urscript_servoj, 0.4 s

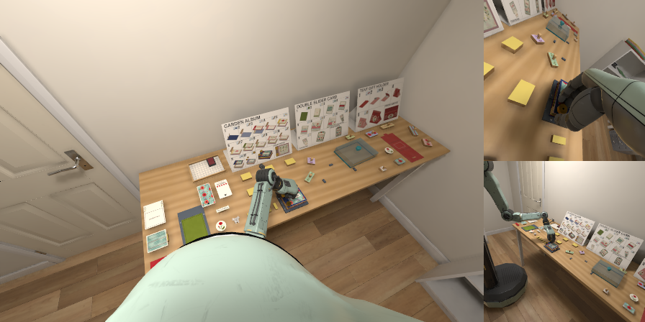R joints 24 11 87 -35 -82 65, 516 -311 59, -1 -2 -100, 1 -100 2, 29, tips 19 32 149, 31 80 150, 8 80 150, -13 48 79. Torso joints 754. Base. Head -10 52. Camera 104 -14 928, 61 -11 -79, -17 -98 0
servoj([0.4174, 0.1858, 1.5267, -0.6024, -1.4341, 1.1417])
rq_move(191)
set_thumb([0.019, 0.032, 0.149])
set_index([0.031, 0.080, 0.150])
set_middle([0.008, 0.080, 0.150])
set_ring([-0.013, 0.048, 0.079])
set_torso([0.754])
set_base([0.000, 0.000, 0.0000])
set_head([-0.1758, 0.9064])

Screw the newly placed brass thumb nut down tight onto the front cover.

servoj([0.5385, 0.0795, 1.6591, -0.3312, -1.1574, 0.5501])
set_thumb([0.020, 0.032, 0.149])
set_middle([0.008, 0.081, 0.150])
set_base([0.000, 0.000, 0.0004])
set_head([-0.1741, 0.9064])
